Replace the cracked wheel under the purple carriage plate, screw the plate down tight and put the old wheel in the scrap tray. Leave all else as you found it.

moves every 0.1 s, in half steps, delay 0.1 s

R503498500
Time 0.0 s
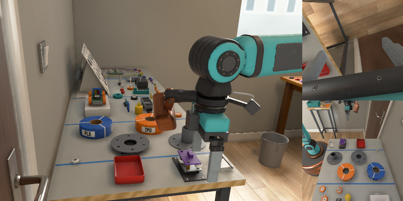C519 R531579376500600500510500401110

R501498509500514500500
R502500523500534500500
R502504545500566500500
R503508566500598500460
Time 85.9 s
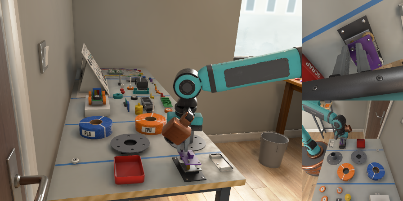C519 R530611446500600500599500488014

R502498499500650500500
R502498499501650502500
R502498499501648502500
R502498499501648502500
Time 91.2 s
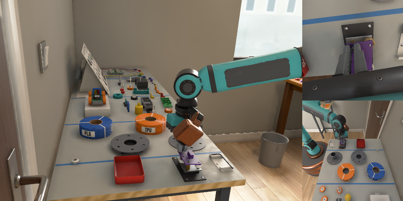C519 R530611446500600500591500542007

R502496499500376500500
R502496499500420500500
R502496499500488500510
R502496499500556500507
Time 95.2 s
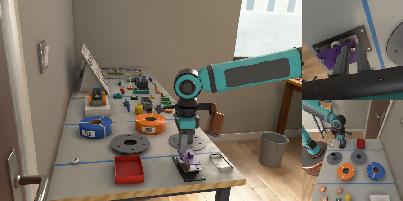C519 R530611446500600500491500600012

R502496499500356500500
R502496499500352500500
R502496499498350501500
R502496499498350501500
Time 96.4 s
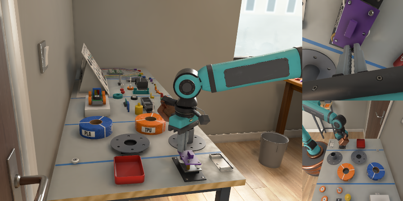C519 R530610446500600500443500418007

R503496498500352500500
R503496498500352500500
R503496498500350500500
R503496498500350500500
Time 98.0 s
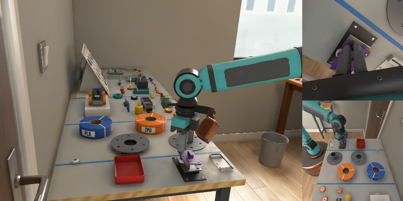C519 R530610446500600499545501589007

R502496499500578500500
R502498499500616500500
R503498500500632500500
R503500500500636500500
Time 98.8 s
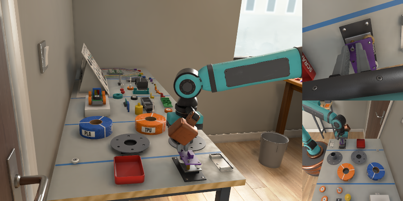C519 R530610446500600500600500508014

R502498499500638500500
R502498499500638500500
R502498499500638500500
R502498499500636500500
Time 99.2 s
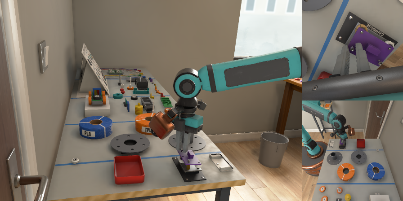C519 R530610446500600500576500435014

R502498499500636500500
R503500500500638500500
R503500500500638500500
R503498500502638499500
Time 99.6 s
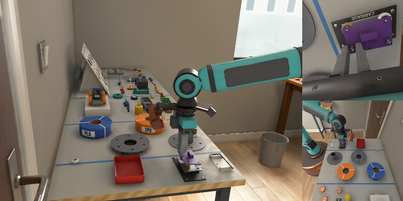C519 R530610446500600499510499400014

R502498499502638499500
R502498499502638499500
R502498499500638500500
R502498499500636500500
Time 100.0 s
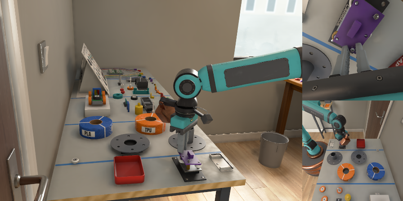C519 R530611446500600500437500422014

R502498499500630500500
R502498499500594500500
hold
R502498499500520500500
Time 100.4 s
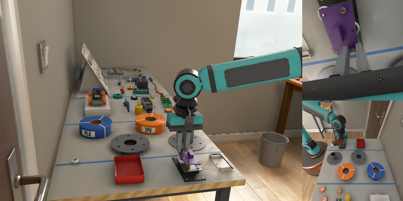C519 R530611446500600499402500482014

hold
hold
hold
R502496499500454500486
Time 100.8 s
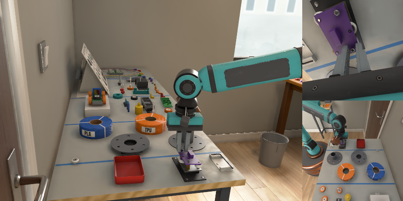C519 R530611446500600499400500491014

R502496499500410500500
R502498499500372500500
R502498499501360502500
R502498499501356502500
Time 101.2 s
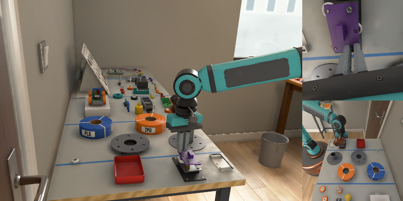C519 R530611446500600499411500455007

R502498499501356502500
R502498499498354501500
R502498499498354501500
R502498499498354501500
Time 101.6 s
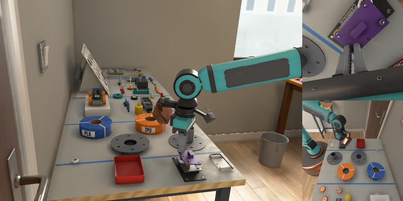C519 R530611446500600500471500404007

R502498499498356501500
R502498499498356501500
R502498499500356500500
R502498499500354500500
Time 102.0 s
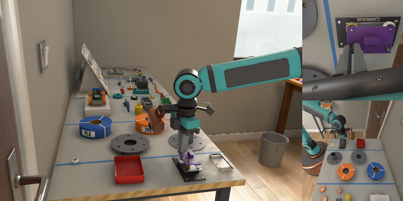C519 R530611446500600500550500413007

R502498499500354500500
R502498499500354500500
R502498499498354501500
R502496499500354500500
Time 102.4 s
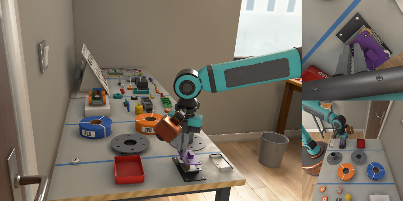C519 R530611446500600500597500477007

R502496499500352500500
R502494499500352500500
R503494498500358500500
R503496498500398500500
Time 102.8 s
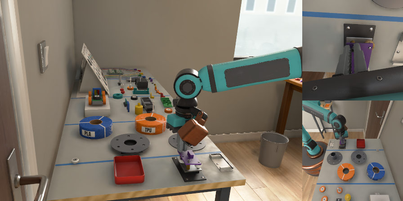C519 R530611446500600500583500556007

R503498498500442500510
R502498499502478499507
hold
hold
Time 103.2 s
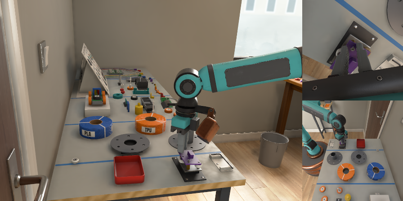C519 R530610446500600500550500587014

hold
hold
R503490500
R503484500
R502476499
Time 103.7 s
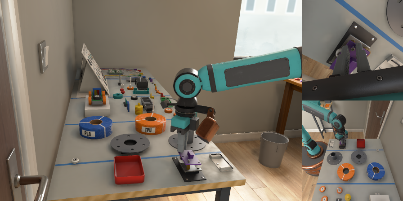C519 R530610446500600500549500587014

R503474498500504500500
R509474491500524500500
R516478484500550500516
R525486473500582500500
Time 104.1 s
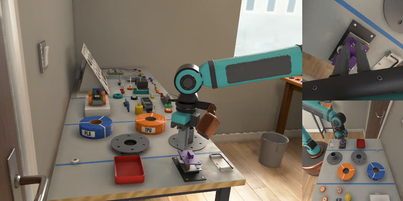C519 R530606445500600500555500584015

R531496464498608501500
R531504464498610501500
R525512470498596501500
R516518481500566500500
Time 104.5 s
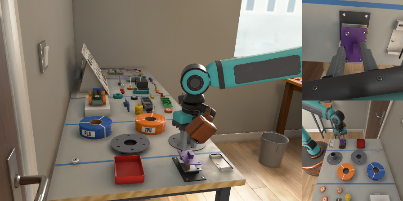C519 R534606440500600500591500542030

R510520490500536500500
R507518495
R504516499
R502510499
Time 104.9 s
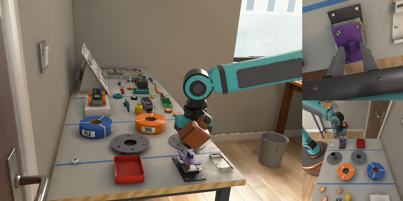C519 R536609438500600500598500521030

R500506500500500500470
hold
hold
hold
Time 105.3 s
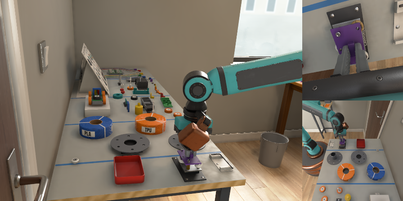C519 R536610438500600500598500521012

hold
R503498500
R503496500
R503494500
R502490499
R502484499
R502478499
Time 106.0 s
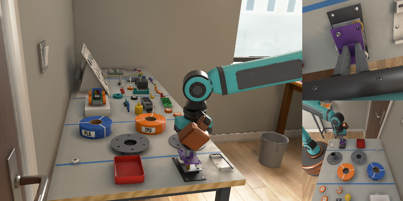C519 R536610438500600500598500521011

R502478499
R503480500
R503486500
hold
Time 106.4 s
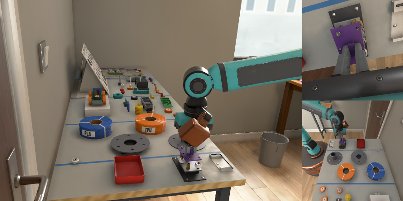C519 R536607438500600500598500521011

hold
hold
R478494493
R452492488
R413502478
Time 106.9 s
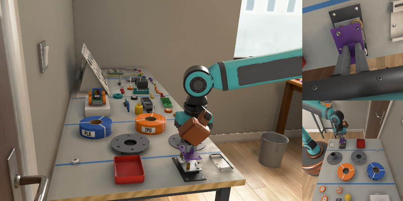C519 R535606438500600500598500521011

R390516473
R395530474
R419540479
R455540488
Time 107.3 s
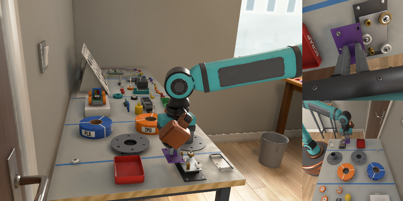C519 R520608435501600500598499521011

R481540494
R496544498
R502546499
R502538499
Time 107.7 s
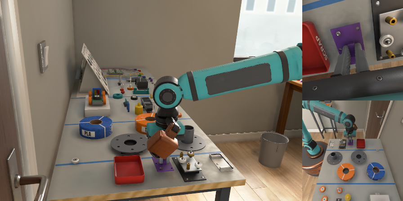C519 R514615433500600500598500521011

R502526499
R502512499
hold
hold
